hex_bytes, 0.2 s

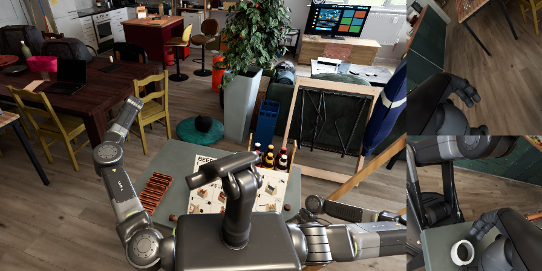R 365 952 535, 0 100 1, -90 0 -44, 50, tips 15 14 125, 24 79 125, 7 79 125, -10 40 66, -21 39 59. L -397 689 931, -1 100 0, 99 1 -15, 37, tips 15 -21 125, 24 -73 125, 6 -72 125, -10 -40 66, -21 -39 59. Base. Camera 993, 1 59 81, 100 -1 0

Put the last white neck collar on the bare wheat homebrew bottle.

8048048CE80080080079B8008008008008008008008008008008008008008008008008008008008008009BD800800800800800800800800800800800800800800800800800800
